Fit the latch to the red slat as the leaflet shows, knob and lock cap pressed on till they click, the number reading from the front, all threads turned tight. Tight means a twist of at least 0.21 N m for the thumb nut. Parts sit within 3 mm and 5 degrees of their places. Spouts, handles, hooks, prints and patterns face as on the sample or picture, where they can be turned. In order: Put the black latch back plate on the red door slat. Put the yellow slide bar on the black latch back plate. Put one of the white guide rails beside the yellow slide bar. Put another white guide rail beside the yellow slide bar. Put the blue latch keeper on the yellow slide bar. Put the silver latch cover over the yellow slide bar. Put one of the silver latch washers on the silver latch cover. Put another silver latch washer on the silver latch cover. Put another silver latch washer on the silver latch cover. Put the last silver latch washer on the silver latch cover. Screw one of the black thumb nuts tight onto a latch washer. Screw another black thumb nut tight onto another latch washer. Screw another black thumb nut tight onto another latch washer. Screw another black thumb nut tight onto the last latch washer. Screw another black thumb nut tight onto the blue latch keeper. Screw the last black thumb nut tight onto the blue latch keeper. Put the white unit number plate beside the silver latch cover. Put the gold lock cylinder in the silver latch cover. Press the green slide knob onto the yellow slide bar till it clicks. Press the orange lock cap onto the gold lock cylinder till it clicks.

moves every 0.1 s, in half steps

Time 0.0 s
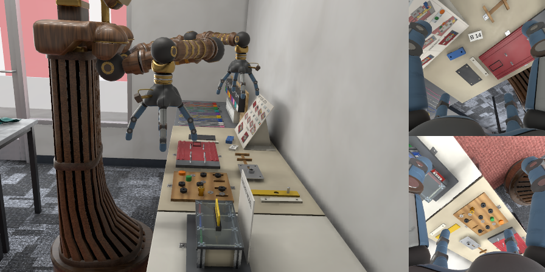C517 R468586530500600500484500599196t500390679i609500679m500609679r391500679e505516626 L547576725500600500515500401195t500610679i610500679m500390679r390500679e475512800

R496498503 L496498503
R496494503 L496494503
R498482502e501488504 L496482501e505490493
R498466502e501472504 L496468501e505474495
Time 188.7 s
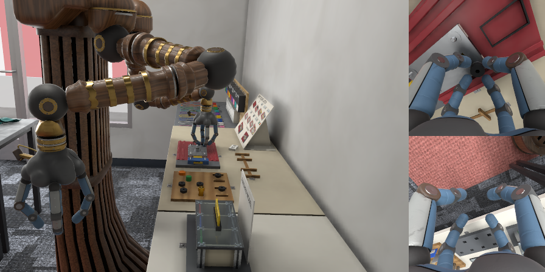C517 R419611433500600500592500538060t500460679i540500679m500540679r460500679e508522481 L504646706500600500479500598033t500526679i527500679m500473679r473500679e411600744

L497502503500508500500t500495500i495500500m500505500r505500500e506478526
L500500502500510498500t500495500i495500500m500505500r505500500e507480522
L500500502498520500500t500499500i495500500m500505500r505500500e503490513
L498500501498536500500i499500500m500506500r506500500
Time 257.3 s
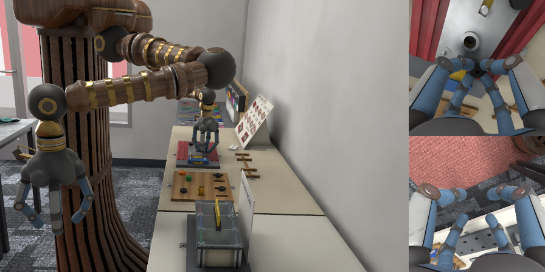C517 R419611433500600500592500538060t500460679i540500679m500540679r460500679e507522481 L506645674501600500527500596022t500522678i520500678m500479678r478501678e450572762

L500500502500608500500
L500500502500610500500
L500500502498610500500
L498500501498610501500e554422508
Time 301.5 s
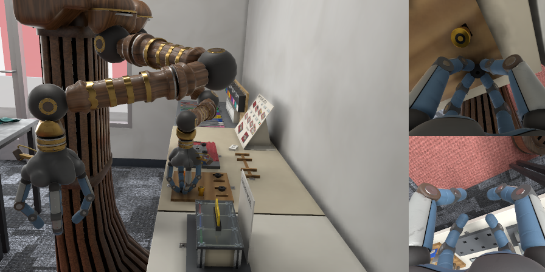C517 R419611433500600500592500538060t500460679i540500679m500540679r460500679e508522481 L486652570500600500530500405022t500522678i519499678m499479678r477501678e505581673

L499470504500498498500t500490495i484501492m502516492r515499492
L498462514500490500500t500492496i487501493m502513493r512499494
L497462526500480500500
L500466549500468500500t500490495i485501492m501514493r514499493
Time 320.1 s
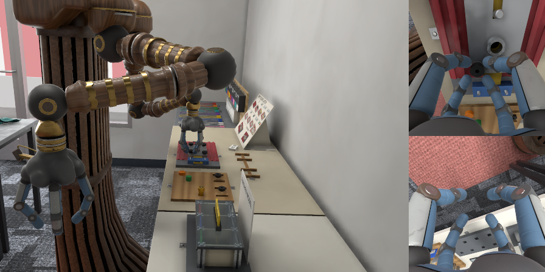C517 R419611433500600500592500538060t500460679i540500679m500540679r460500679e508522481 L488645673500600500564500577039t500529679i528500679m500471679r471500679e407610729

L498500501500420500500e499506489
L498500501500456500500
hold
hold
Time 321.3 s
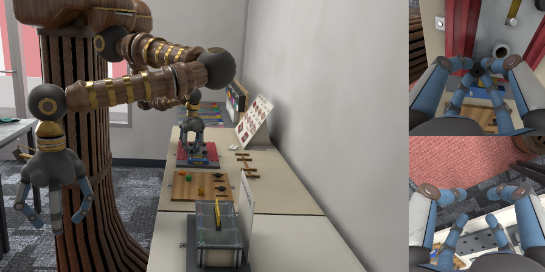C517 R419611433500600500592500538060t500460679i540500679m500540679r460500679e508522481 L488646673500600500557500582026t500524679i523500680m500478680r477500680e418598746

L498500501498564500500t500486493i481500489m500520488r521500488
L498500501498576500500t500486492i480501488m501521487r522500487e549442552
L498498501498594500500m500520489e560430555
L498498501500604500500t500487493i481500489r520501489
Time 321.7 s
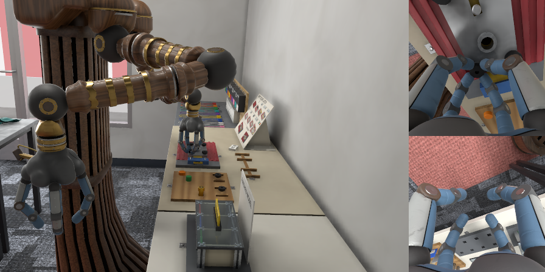C517 R419611433500600500592500538060t500460679i540500679m500540679r460500679e508522481 L488646673500600500593500536023t500522678i521501678m501479678r479499678e429585758

L498498501498604500500i481499489e572414549
L499496504498598501500
L500496502498590501500e555434526
L498498501498588500500e543448517
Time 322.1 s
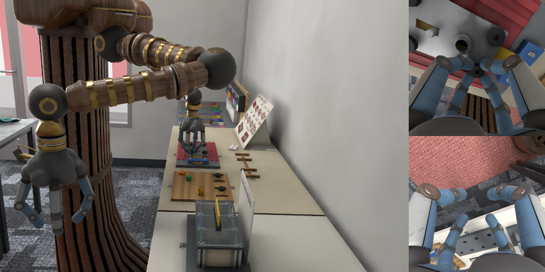C517 R419611433500600500592500538060t500460679i540500679m500540679r460500679e507522481 L488646673499600500593501462023t500522678i522500678m501479679r479499679e445567767

L498496501498594500500e554436516
L498496501500602500500
L498498501500604500500e577414507
L498496501498604500500
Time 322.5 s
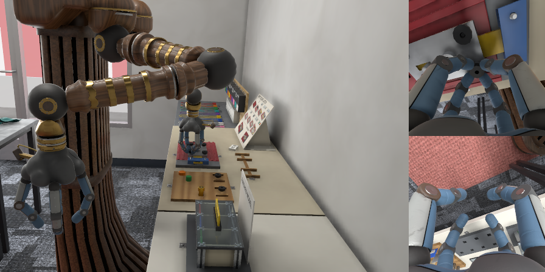C517 R419611433500600500592500538060t500460679i540500679m500540679r460500679e507522481 L488646673500600501541501409023t500522678i522500678m501479679r479499678e459551769

L498496501498604501500m498520489
L498498501500604502500e576414484
L498496501500606500500
L498496501498606500500
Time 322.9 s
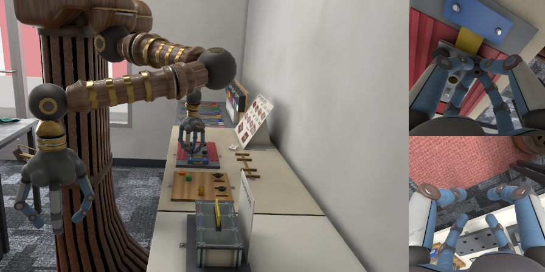C517 R419611433500600500592500538060t500460679i540500679m500540679r460500679e507522481 L488646673500600501463501407023t500522678i522500678m501479679r479499679e476532766

L498496501500604502500
L498496501500604502500
L498496501500604502500
L498496501500604500500
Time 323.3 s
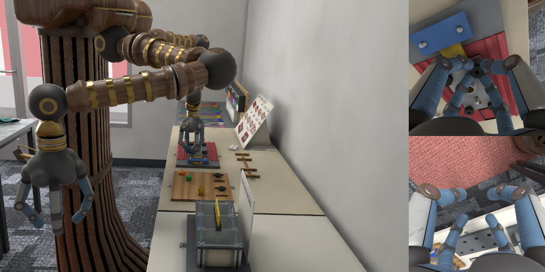C517 R419611433500600500592500538060t500460679i540500679m500540679r460500679e507522481 L488646673500600500407500463023t500522678i521500678m500479679r479499679e492514756

L498496501500606500500
L498496501500604500500
L498496501500600502500e541448444
L498496501500596502500e517476473
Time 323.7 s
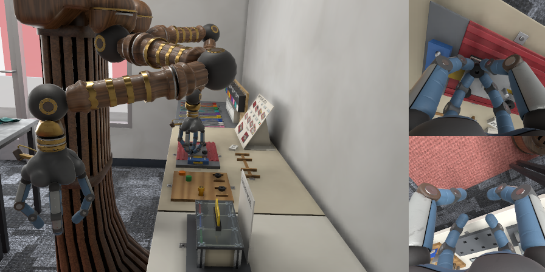C517 R419611433500600500592500538060t500460679i540500679m500540679r460500679e507522481 L488646673500600500408500540023t500522678i521500678m500479679r478499679e503500743

L497496503500594500500e504492493
L497496503500592500500e500496500
L497496503500590500500e500496498
L498496501500590500500e500498498
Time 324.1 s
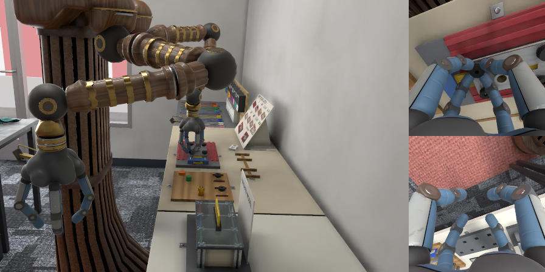C517 R419611433500600500592500538060t500460679i540500679m500540679r460500679e507522481 L488646673500600500456500590023t500522678i521500678m500479679r479499679e504500742

L498496501500574500500i481499489r520502489e500496500
L498496501500538500500
hold
Lt500490495i483499491m498518490r518502491
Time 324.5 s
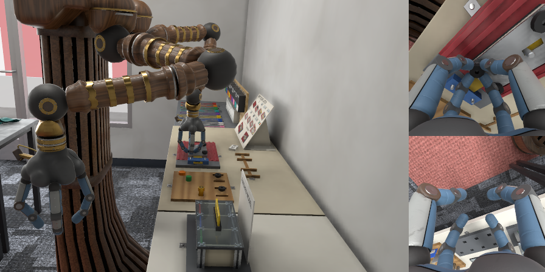C517 R419611433500600500592500538060t500460679i540500679m500540679r460500679e507522481 L488646673500600500489500599023t500522678i521500678m500479679r478500679e504500742

Lt500492496i487499493m498514492r514502493
hold
L497496503
L497494503
hold
Lt500490495i484499491m498517491r517502491
Lt500489494i482499490m498519490r519502490
Lt500488493i480499488m498521488r520502488
Lt500490495i484499491m498517491r517501491
L497494503500498500500t500496498i494500497m499506497r506501497
L497492503500496500500t500501500i501500500m500499500r499500500
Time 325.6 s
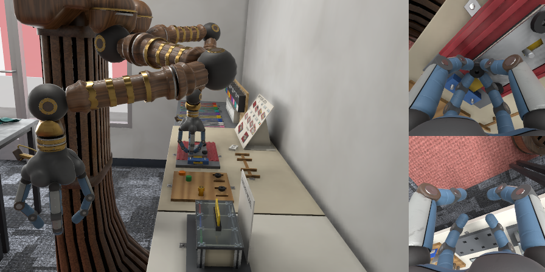C517 R419611433500600500592500538060t500460679i540500679m500540679r460500679e507522481 L488646673500600500489500599024t500522678i522500678m500478679r478499679e504500742

L497492503500494500500t500501500i501500500m500499500r499500500
L499494504500492500500t500502500i502500500m500499500r499500500
L500498502500480500500t500503500i502500500m500499499r498500500
L498500501500464498500t500505500i504500500m500495499r495500500e480528528
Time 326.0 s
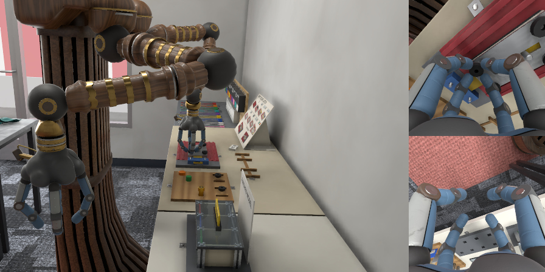C517 R419611433500600500592500538060t500460679i540500679m500540679r460500679e507522481 L488645673500600500483500599028t500524678i524500679m500476680r476499679e502500744

L498500501500438498500i504500500
L500500502500410500500m500496500
L498502501500398500500i502500500e438576567
L498500501500396500500
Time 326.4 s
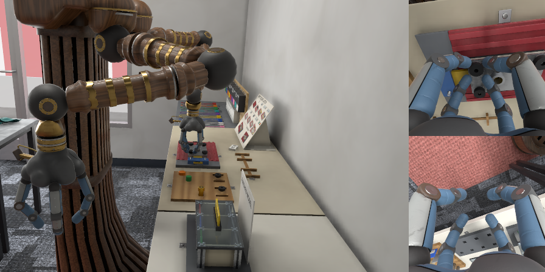C517 R419611433500600500592500538060t500460679i540500679m500540679r460500679e507522481 L488645673500600501427499568037t500528678i528500679m500471679r472499679e492513756

L498500501500396498500
L498500501500396498500e431582542
L498500500500396498500
L498500501500396498500e426586531
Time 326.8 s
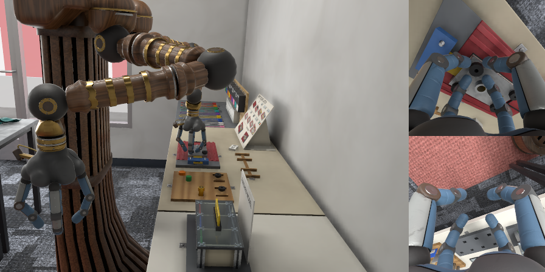C517 R419611433500600500592500538060t500460679i540500679m500540679r460500679e507522481 L488645673499600501400499494037t500528678i528500679m500471679r471499679e477531766

L498500501500396498500
L498500501500396498500e424588516
L498500501500396498500
L498500501500396500500e424588499
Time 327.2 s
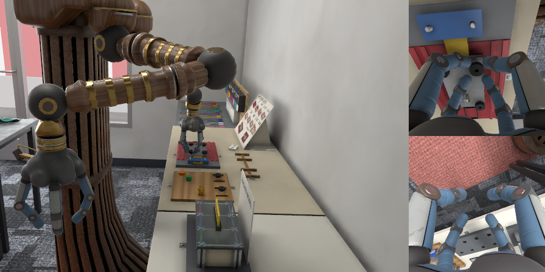C517 R419611433500600500592500538060t500460679i540500679m500540679r460500679e507522481 L488645673499600500435500424037t500528678i528500679m500471679r471499679e459550770

L498500500500396500500
L498500500500396498500e426590483
L498500501502396499500e425590477
L498500501500396498500e428586465
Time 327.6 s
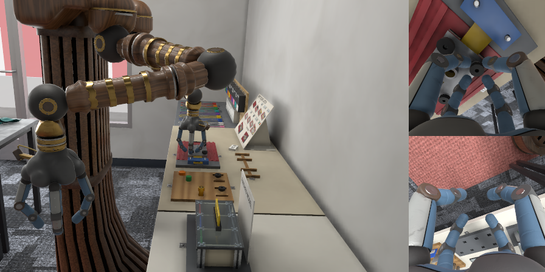C517 R419611433500600500592500538060t500460679i540500679m500540679r460500679e507522481 L488645673499600500509500400037t500528678i528500679m500471679r471499679e442569766

L498500500500398498500e430586457
L498500500502398500500e432586450
L498500501502396500500e435582440
L498500501502396500500e436578434
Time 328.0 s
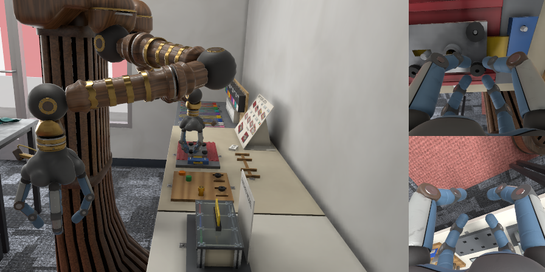C517 R419611433500600500592500538060t500460679i540500679m500540679r460500679e507522481 L488645673499600499571500430037t500528678i528500679m500471679r471499679e426588756

L498500501502396499500e442576429
L500500500502396499500e445570424
L498500500502396500500e450564419
L498500501502398500500e455558416
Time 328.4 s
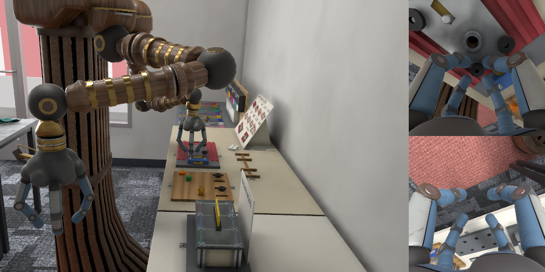C517 R419611433500600500592500538060t500460679i540500679m500540679r460500679e507522481 L488645673500600499599500513037t500528678i528500679m500471679r471499679e412603739

L498500501502404500500e474538442
L498500501500412500500e492516475
L498500501500418500500e500506492
L498500501502418500500e504504493
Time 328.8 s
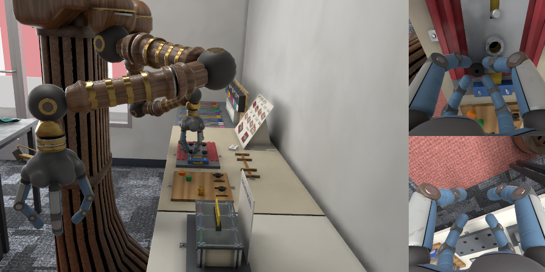C517 R419611433500600500592500538060t500460679i540500679m500540679r460500679e508522481 L488645673500600499568500573037t500528678i528500679m500471679r471499679e408608731

L498500501502420500500e506500500
L498500500500448500500e505498503
hold
hold
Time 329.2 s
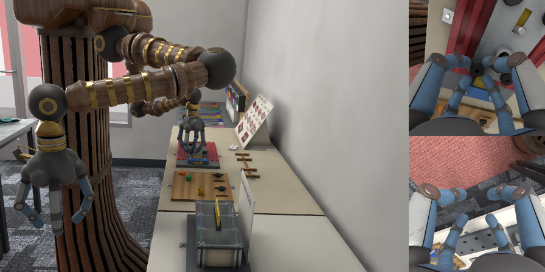C517 R419611433500600500592500538060t500460679i540500679m500540679r460500679e508522481 L488645673500600500535500594037t500528678i528500679m500471679r471499679e408608731

hold
hold
hold
L500502502
hold
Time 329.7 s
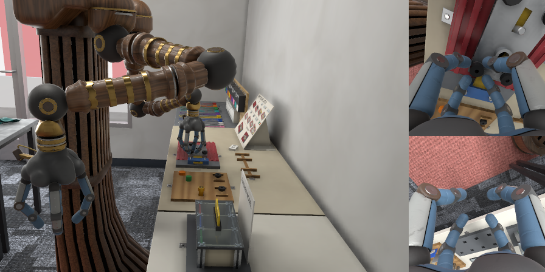C517 R419611433500600500592500538060t500460679i540500679m500540679r460500679e508522481 L488646673500600500535500594037t500528678i528500679m500471679r471499679e408608731

hold
hold
L498502501500502500500t500496500i496500500m500505500r506501499e505494512
L497504503500504500500e511488521
L497502503500506500500t500496500i495500500m500505500r506500499e512486526
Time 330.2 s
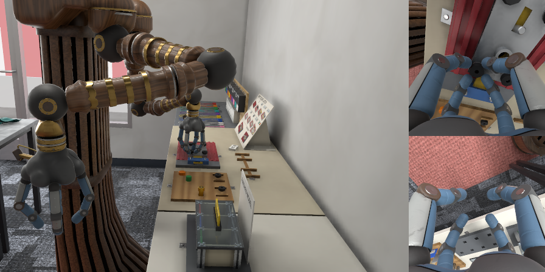C517 R419611433500600500592500538060t500460679i540500679m500540679r460500679e508522481 L488646673500600500536500593033t500526678i527500679m500473679r474500679e410607734

L498500501500510500500t500496500i495500500m500505500r505500500e517482531
L498500501500520500500t500496500i495500500m500505500r505500500e534464554
L498500501498534500500t500496500i495500500m500505500r500499500e552440579
L500500502498548500500t500498499i496500498m500504498r505499498e560430581
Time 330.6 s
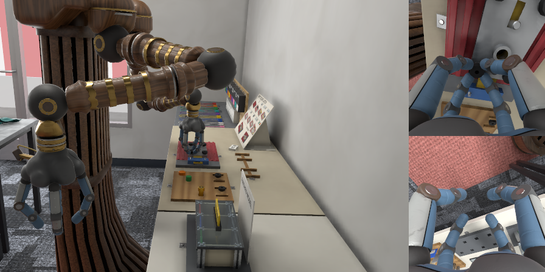C517 R419611433500600500592500538060t500460679i540500679m500540679r460500679e508522481 L488646673500600501547499588025t500522679i522500679m500478680r478501680e417599746

L497500503498558500500t500493496i489501493m500511493r513499493
L498500501498562500500t500488493i482501489m501519489r520499489
L498500501498574500500t500487493i481501489m501521488r522499488
L498498501500592500500m501520489e562430549
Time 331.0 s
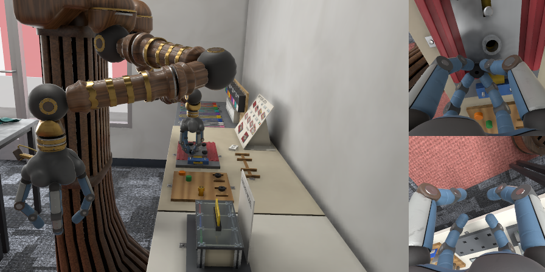C517 R419611433500600500592500538060t500460679i540500679m500540679r460500679e508522481 L488646673500600500581500559022t500521678i521500678m500479678r479500679e429585758

L498498501500602500500
L497498503498604500500e574412544
L497498503498600501500m500519489e560428532
L497498503498590501500e547444518
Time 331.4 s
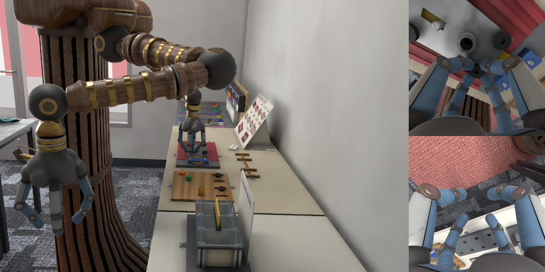C517 R419611433500600500592500538060t500460679i540500679m500540679r460500679e507522481 L488646673500600500597500477022t500521678i521500678m500479678r479500679e444568767

L497498503498586500500
L498498501500594500500e569424513
L498498501500602500500
L498498501500604500500e575412505
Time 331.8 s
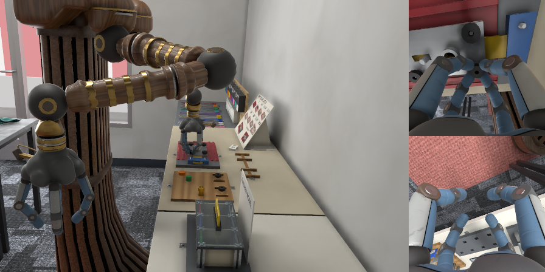C517 R419611433500600500592500538060t500460679i540500679m500540679r460500679e507522481 L488646673500600500566500424022t500521678i521500678m500479678r479500679e458552769

L497498503500604500500
L497498503500606502500
L499498504500606502500e573414480
L497498503500604502500
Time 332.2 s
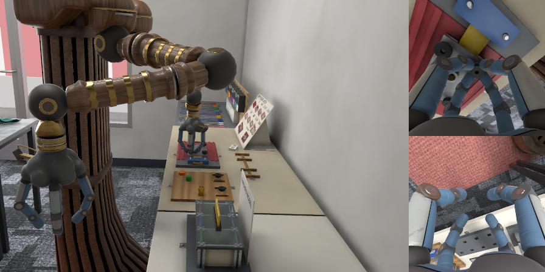C517 R419611433500600500592500538060t500460679i540500679m500540679r460500679e507522481 L488646673500600500481500402022t500521678i521500678m500479678r479501679e475533766

L497498503498604500500
L497498503498604500500
L497496503500604500500
L500496502502606500500
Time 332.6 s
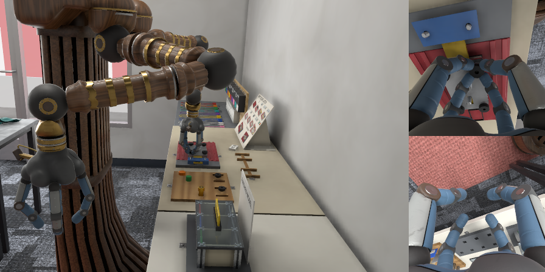C517 R419611433500600500592500538060t500460679i540500679m500540679r460500679e507522481 L488646673500600500416500446022t500521678i521500678m500479678r480500679e490515757

L500498502500604500500
L497498503500600502500
L497496503500598502500e543444443
L499496504500596500500e521474468
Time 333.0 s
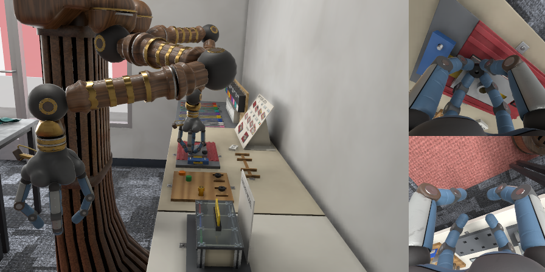C517 R419611433500600500592500538060t500460679i540500679m500540679r460500679e507522481 L488646673500600500402500520022t500521678i521500678m500479678r479500679e503501743

L497496503500596500500e507490489
L497496503500594500500e503494495
L497498503500592500500e500500498
L498496501500592500500e500498498
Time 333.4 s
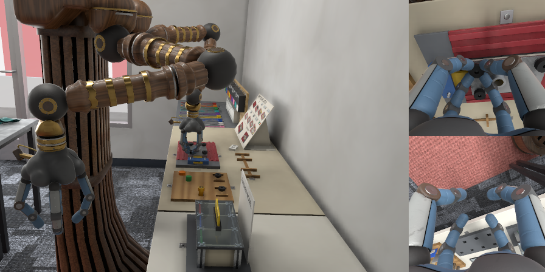C517 R419611433500600500592500538060t500460679i540500679m500540679r460500679e507522481 L488647673500600500440500580022t500521678i521500678m500479678r480500679e503500742

L498496501500590500500e500496500
L497498503500582500500e500498500
L497496503500550500500
Le500496500
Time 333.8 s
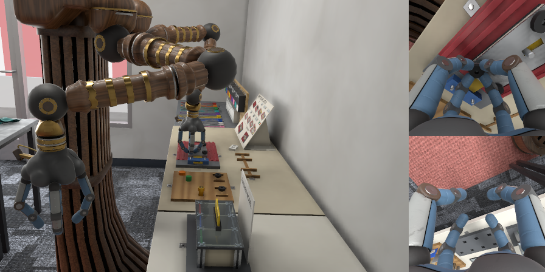C517 R419611433500600500592500538060t500460679i540500679m500540679r460500679e507522481 L488646673500600500492500600022t500520678i521500678m500479678r479500679e504500742

hold
hold
L498496501500496500500t500491495i486501493m500514493r515500492
L498494501500494500500t500498499i496500498m500504498r504500498
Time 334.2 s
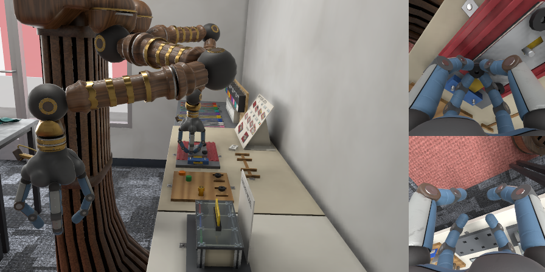C517 R419611433500600500592500538060t500460679i540500679m500540679r460500679e507522481 L488646673500600500492500600022t500521678i521500678m500479678r479500679e503501743

L497494503500494500500t500501500i501500500m500499500r499500500
L497496503500490498500t500501500i501500500m500499500r499500500
L498496501500478498500t500502499i501500499m500499499r499500499
L498498501500462500500t500502499i502500499m500499499r498500499
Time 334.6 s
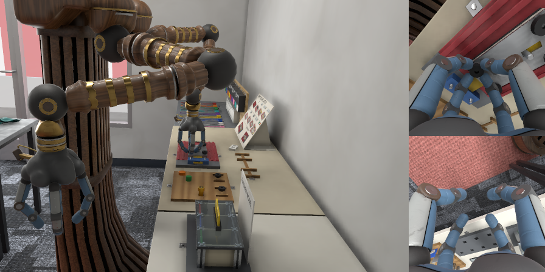C517 R419611433500600500592500538060t500460679i540500679m500540679r460500679e507522481 L488646673501600501482500598027t500523678i523500679m501476679r477500679e502502745

L498500501500434500500t500505500i505500499m499495499r494501499
L500500502500408500500i505500500r493501500
L499500504498396500500t500504501i504500501r496500501e431576567
L498500501499394498500m500498501
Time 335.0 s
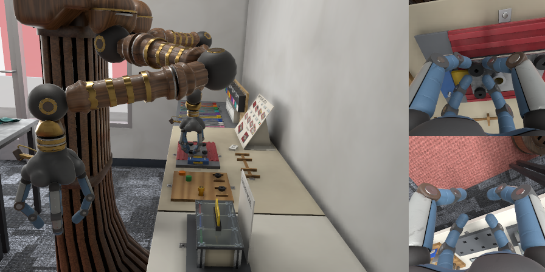C517 R419611433500600500592500538060t500460679i540500679m500540679r460500679e507522481 L488646673500600500427499569036t500528678i528500678m500472678r471500679e491514757

L498500501500394498500e429586550
L500500502500394500500
L498502501500394500500e426588533
L496502499500394498500
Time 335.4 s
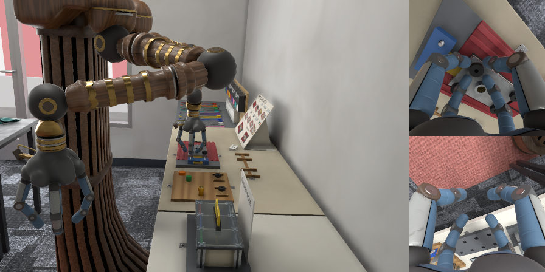C517 R419611433500600500592500538060t500460679i540500679m500540679r460500679e507522481 L488646673499600500400499494038t500528679i529500679m500471679r471500679e474533767

L498500500500394498500e425590518
L498500501500394498500
L498500501500394498500e425588504
L498500501500396500500e423590495
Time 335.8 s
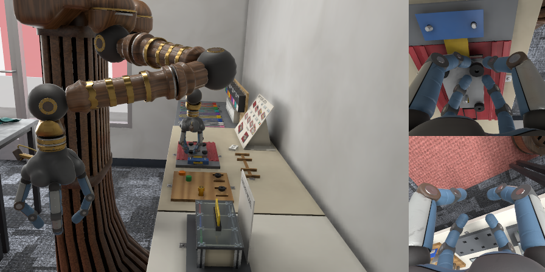C517 R419611433500600500592500538060t500460679i540500679m500540679r460500679e507522481 L488646673500600500436500423038t500529679i529500679m500471679r471500679e457552770

L498500501500396500500
L498498501502394499500e427590477
L498500500502394499500e425594469
L500500500500394498500e425590460
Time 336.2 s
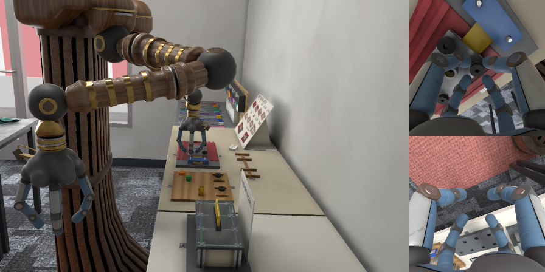C517 R419611433500600500592500538060t500460679i540500679m500540679r460500679e507522481 L488646673499600500512500401038t500529679i529500679m500471679r471500679e440572765

L498500501500396500500e429584453
L496500501500396500500e431582445
L498500500502394500500e436582436
L498500500502394500500e440578429
